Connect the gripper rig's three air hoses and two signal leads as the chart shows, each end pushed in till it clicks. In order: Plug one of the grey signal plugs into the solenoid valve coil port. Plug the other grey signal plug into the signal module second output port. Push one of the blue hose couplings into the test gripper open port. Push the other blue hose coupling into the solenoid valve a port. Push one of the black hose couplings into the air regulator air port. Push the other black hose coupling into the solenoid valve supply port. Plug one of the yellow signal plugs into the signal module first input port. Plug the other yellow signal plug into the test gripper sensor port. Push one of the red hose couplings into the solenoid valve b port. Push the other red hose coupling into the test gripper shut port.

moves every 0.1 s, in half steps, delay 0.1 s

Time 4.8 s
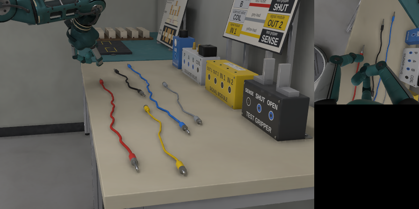C517 R449558572519578560596471507023t500483645i481489601m483510652e398509506

R471506521501456483500
R473504520500456481500
R477504515500464486500
R483502511501474490500
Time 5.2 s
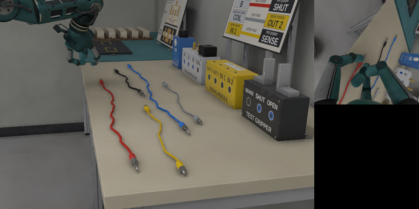C517 R443559577509575565583458537023t500483645i481489599m483510652e399509507

R490502507500484493500
R495500503501492497500
R497500499500496500500
hold
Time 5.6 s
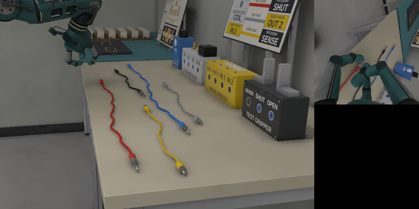C517 R440560579504575566575454548023t500483645i481489599m483510652e399509508

hold
hold
B502500496
B506500485
